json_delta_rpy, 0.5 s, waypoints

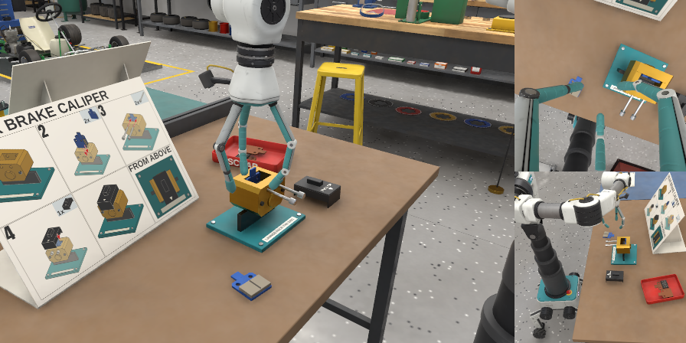R 465 13 158, 1 4 -100, -22 -98 -4, 70, tips 0 -42 199, 36 21 199, -35 21 199. Base. Camera 74 613 527, 48 -76 -44, -84 -54 2

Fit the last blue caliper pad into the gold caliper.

{"arm": {"position": {"x": -41.9, "y": 47.1, "z": -5.4}, "rotation": {"roll": -1.1, "pitch": 0.4, "yaw": 51.7}, "thumb": {"thumb_x": 0.0, "thumb_y": -0.2, "thumb_z": 0.0}, "index": {"index_x": 0.4, "index_y": 0.1, "index_z": 0.0}, "middle": {"middle_x": -0.2, "middle_y": 0.3, "middle_z": 0.1}}, "base": {"forward": 0.0, "left": -0.2, "turn_left": 0.0}}
